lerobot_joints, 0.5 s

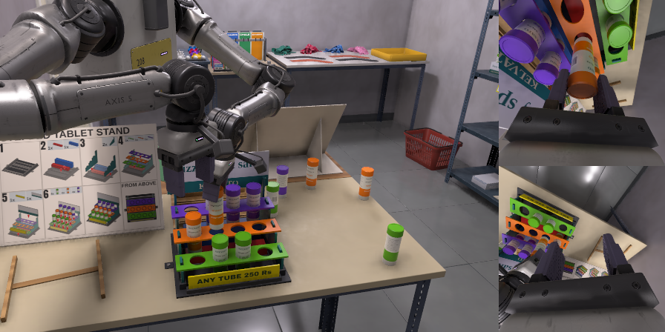R joints 42 79 -49 134 80 -91 75, 342 -360 360, 0 0 -100, -39 -92 0, 60. L joints 60 -1 -96 99 68 -88 -80, 296 -126 210, -16 0 -99, -2 -100 0, 40. Torso joints 531. Base. Camera 619 -957 695, -25 87 -42, 96 28 2
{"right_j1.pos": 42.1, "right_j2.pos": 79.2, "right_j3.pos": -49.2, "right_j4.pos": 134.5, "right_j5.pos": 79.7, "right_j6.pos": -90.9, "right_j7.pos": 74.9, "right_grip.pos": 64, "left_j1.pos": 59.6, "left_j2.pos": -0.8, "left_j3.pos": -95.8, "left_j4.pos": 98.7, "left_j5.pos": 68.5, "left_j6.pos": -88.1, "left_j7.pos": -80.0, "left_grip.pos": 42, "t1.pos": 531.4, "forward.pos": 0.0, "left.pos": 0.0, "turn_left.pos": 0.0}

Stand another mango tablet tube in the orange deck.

{"right_j1.pos": 42.1, "right_j2.pos": 79.3, "right_j3.pos": -49.2, "right_j4.pos": 134.5, "right_j5.pos": 79.7, "right_j6.pos": -90.8, "right_j7.pos": 74.9, "right_grip.pos": 64, "left_j1.pos": 58.8, "left_j2.pos": -0.7, "left_j3.pos": -96.6, "left_j4.pos": 97.7, "left_j5.pos": 67.6, "left_j6.pos": -87.1, "left_j7.pos": -80.7, "left_grip.pos": 37, "t1.pos": 531.4, "forward.pos": -0.1, "left.pos": 0.1, "turn_left.pos": 0.0}
